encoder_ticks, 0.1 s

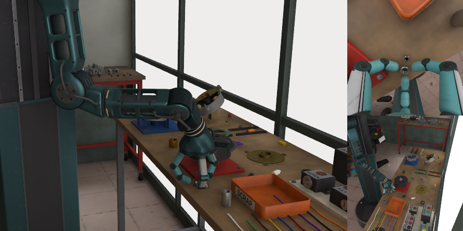R joints -41 -2 93 31 -66 125, 298 257 3, 1 0 -100, -2 -100 0, 32, tips 0 -24 137, 21 12 136, -21 12 136. Torso joints 811. Base. Camera 1032 -524 480, -70 66 -26, 68 73 2
1583,2025,3110,2404,1302,3472,32,0,-24,137,21,12,136,-21,12,136,811,0,0,2048

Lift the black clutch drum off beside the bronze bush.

1582,2022,3173,2392,1251,3505,32,0,-24,137,22,12,136,-22,12,136,811,0,0,2048
